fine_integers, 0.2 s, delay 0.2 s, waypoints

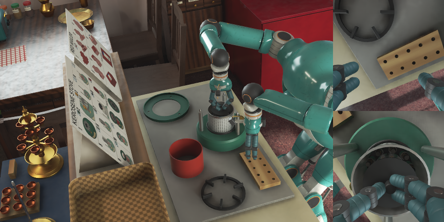R 443 -68 177, 1 0 -100, 90 -45 1, 5, tips 0 -12 146, 12 10 146, -12 11 147. L 437 236 200, -2 0 -100, -50 -87 1, 80, tips 0 49 145, 12 -47 147, -12 -47 147. Base. Camera 929 1283 1245, -15 -79 -60, -96 26 -11
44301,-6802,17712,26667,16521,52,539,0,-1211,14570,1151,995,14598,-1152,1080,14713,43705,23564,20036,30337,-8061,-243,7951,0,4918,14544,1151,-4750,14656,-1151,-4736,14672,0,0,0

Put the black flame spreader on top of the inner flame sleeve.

44300,-6867,17698,26688,16491,-27,275,0,-1161,14516,1151,950,14554,-1151,1025,14660,43694,23559,20490,30360,-7990,-124,8024,0,4925,14537,1152,-4831,14656,-1152,-4771,14671,9,-60,0
